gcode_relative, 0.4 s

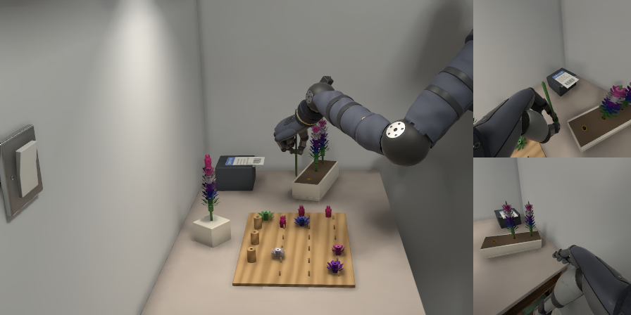R 335 -147 104, 34 37 -86, 78 -63 3, 96, tips 15 -12 123, 21 106 124, 4 106 125, -13 107 122, -28 104 102. L 576 77 161, -3 -42 -91, -100 7 0, 1, tips 15 -35 124, 16 -57 125, 7 -45 63, -10 -42 56, -22 -42 50. Camera 115 1601 652, 36 -88 -30, -93 -37 -5

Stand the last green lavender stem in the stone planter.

T2 G91 G1 X-13.9 Y-53.9 Z-13.9 A0.0 B0.0 C-0.4 S0.0
